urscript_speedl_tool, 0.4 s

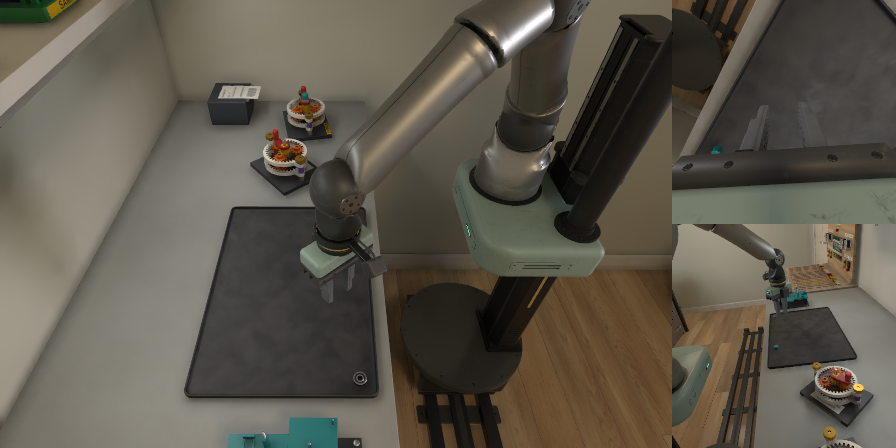R 4 580 424, 0 100 0, -76 0 -65, 31. Base. Camera 662, 0 71 71, 100 -1 0

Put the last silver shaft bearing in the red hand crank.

speedl(in_tool([0.214, 0.093, 0.043, 0.00, 0.00, 0.00]), a=5)
rq_move(184)
set_base([0.000, 0.000, 0.000])
